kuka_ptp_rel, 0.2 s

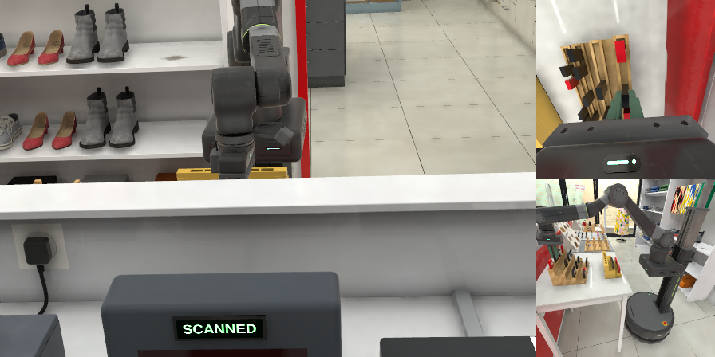R joints -10 65 33 0 81 -79, 781 57 150, 0 0 -100, 100 -2 0, 11. Torso joints 475. Base. Camera 2020 252 751, -91 -10 -40, -9 99 -5

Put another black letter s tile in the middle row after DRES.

PTP_REL {A1 0.02, A2 -0.77, A3 -0.51, A4 -0.02, A5 1.34, A6 -0.02}
GRIP(7.0)
